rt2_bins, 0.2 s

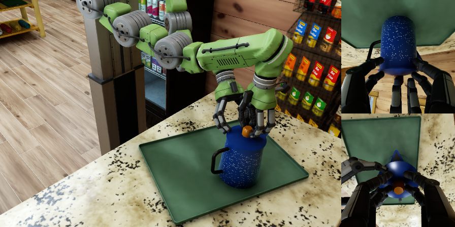R 696 -128 196, 0 0 -100, 90 -44 0, 22, tips 18 -19 146, 18 19 146, -18 22 148, -18 -21 147. L 643 -117 165, 65 -39 -66, 52 85 1, 63, tips 18 40 146, 18 -39 146, -18 -40 147, -18 40 147. Base. Camera 962 -796 730, -54 60 -59, 74 68 2

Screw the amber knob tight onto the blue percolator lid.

0 130 127 128 128 128 99 209 128 128 128 128 128 128 128 127 128 128 128 128 128 128 128 128 128 128 127 128 128 128 128 128 128 128 128 128 128 128 128 128 128 128
